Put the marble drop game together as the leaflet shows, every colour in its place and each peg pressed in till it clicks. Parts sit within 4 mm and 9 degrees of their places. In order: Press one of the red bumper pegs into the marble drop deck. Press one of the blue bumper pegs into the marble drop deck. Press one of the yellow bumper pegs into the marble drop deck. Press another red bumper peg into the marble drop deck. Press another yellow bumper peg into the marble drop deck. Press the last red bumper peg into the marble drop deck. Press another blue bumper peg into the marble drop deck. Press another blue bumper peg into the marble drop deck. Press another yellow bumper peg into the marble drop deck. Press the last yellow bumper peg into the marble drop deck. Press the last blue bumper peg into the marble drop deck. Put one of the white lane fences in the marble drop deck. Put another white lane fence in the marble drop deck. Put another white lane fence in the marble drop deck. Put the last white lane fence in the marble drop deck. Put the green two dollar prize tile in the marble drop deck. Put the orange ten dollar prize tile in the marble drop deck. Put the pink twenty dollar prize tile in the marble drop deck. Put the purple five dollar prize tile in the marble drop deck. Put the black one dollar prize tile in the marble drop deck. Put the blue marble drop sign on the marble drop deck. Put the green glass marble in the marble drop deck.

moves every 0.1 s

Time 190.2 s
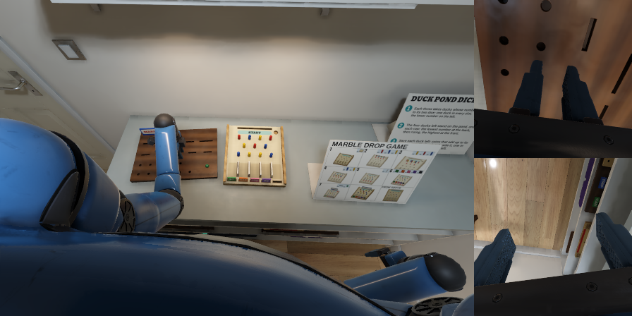C560 R619688247500600500470500595094e546649223 L428700369501600500497500600026e446644290

L447500516500499501500
L448500516
L451500515501499501500
L462501511
L475502507
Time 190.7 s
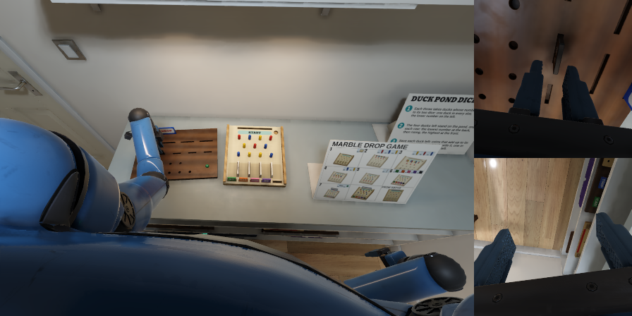C560 R620688246500600500470500595094e546649223 L404701376500600500495500600026e435637302

L488501504
hold
L500499500500499500500
hold
hold
